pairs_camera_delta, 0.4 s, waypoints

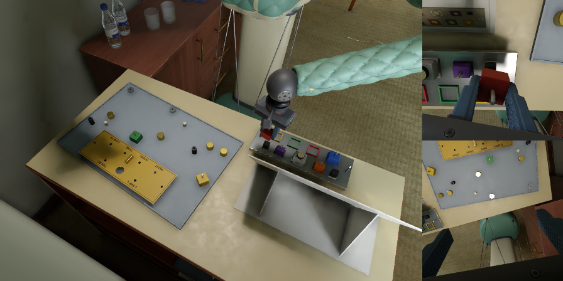R -222 -374 622, -1 57 82, -85 -43 30, 110. L 192 -30 903, -1 58 82, -77 -53 37, 33. Camera 1660, 1 -58 -82

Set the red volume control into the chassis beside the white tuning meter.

R: position x=+0 y=+0 z=+1 | L: position x=+166 y=+23 z=+9 rotation rx=+0.5 ry=-6.8 rz=-9.7 grip=-10
